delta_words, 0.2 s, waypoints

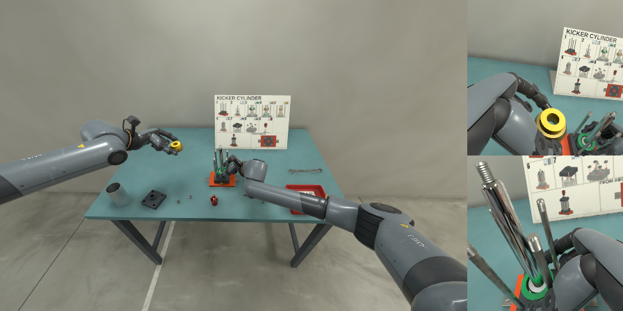R -45 571 528, -72 69 8, 23 12 97, 30, tips 17 13 123, 26 75 125, 6 44 75, -13 40 66. L -218 390 476, 72 69 7, 21 -11 -97, 25, tips 17 -18 124, 26 -75 125, 6 -45 63, -14 -43 56. Base. Head 0 42. Camera 635, 0 67 74, 100 0 0

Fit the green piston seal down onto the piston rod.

R right 1 up 1 tipright 1 close 16t500502500i499498500m500500500r500500500 L left 1 away 1 tipaway 0 close 15t502487498i499512498m500500500r500500500 B500500500 E500500
